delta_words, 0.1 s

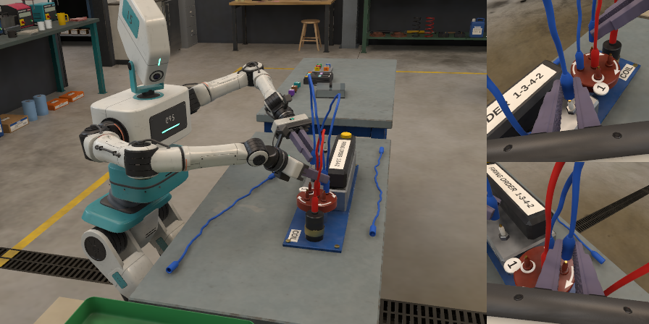R 209 652 1432, 76 50 42, 48 0 -87, 18. L 201 653 1600, 42 50 -76, -87 0 -49, 18. Base. Camera 826, -1 38 92, 100 4 0

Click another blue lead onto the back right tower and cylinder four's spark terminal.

R right 1 away 1 close 18 L up 1 close 18 B500500500
